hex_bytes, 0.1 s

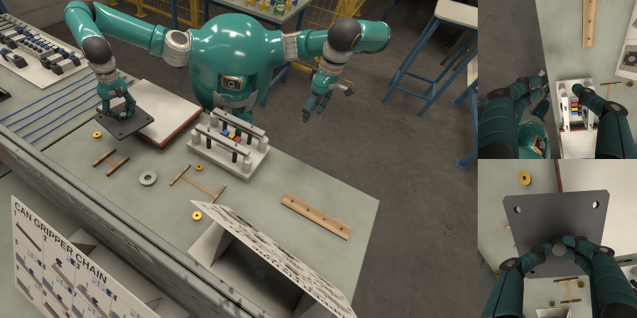R -354 612 647, 0 100 1, 65 -1 76, 13, tips 0 -15 145, 12 15 146, -12 16 146. L 263 482 570, 0 100 0, -65 0 -76, 46, tips 0 32 145, 12 -31 146, -12 -31 147. Base. Camera 765, 7 79 61, 100 -8 0

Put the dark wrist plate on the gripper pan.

800800800800800800FFF800800800800800800800800800800800800800800800A3380080080080080080080080080084382674D
